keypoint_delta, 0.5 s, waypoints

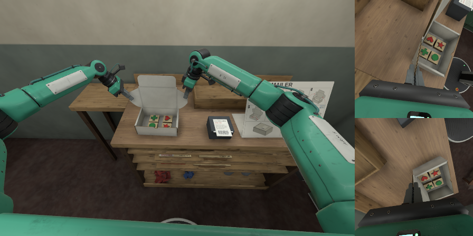R 47 432 582, -23 97 6, -36 -3 -93, 2. L -257 456 598, 52 84 12, 26 -3 -96, 2. Base. Head 3 46. Camera 614, 0 72 69, 100 0 0

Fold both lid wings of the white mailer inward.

R468501449531497531517499553 L541502426466497588450495568 B500500500
